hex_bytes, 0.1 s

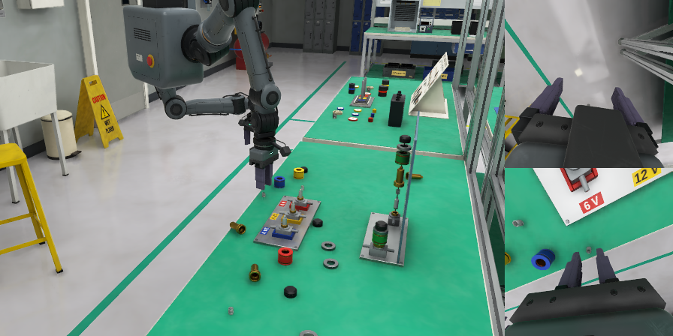R 39 619 1353, 0 100 0, -57 0 -82, 29. L 11 763 2108, 0 100 0, 62 0 -79, 94. Base. Camera 1468, 0 39 92, 100 0 0

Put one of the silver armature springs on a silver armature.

7F580280E807801809B01800800800800800800000800800800
